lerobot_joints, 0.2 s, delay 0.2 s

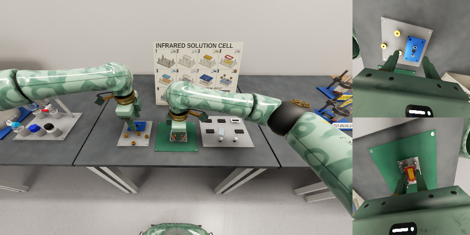R joints 87 13 -84 94 112 -114 27, 481 -5 25, 0 1 -100, -100 1 0, 22. L joints 104 39 -99 101 119 -97 0, 523 178 58, 1 -1 -100, 100 -1 1, 62. Torso joints 230. Base. Head 1 49. Camera 192 1 461, 66 1 -75, 1 -100 0
{"right_j1.pos": 86.7, "right_j2.pos": 13.1, "right_j3.pos": -83.8, "right_j4.pos": 93.8, "right_j5.pos": 111.8, "right_j6.pos": -113.7, "right_j7.pos": 27.4, "right_grip.pos": 20, "left_j1.pos": 104.2, "left_j2.pos": 39.1, "left_j3.pos": -99.3, "left_j4.pos": 100.8, "left_j5.pos": 118.7, "left_j6.pos": -96.9, "left_j7.pos": 0.5, "left_grip.pos": 56, "t1.pos": 230.5, "forward.pos": 0.0, "left.pos": 0.0, "turn_left.pos": 0.0, "pan.pos": 0.5, "tilt.pos": 48.8}

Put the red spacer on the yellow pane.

{"right_j1.pos": 87.3, "right_j2.pos": 13.2, "right_j3.pos": -83.8, "right_j4.pos": 94.0, "right_j5.pos": 112.5, "right_j6.pos": -114.0, "right_j7.pos": 27.7, "right_grip.pos": 34, "left_j1.pos": 104.2, "left_j2.pos": 39.2, "left_j3.pos": -99.3, "left_j4.pos": 100.8, "left_j5.pos": 118.7, "left_j6.pos": -96.9, "left_j7.pos": 0.5, "left_grip.pos": 56, "t1.pos": 230.5, "forward.pos": 0.2, "left.pos": 0.2, "turn_left.pos": 0.0, "pan.pos": 0.5, "tilt.pos": 48.7}
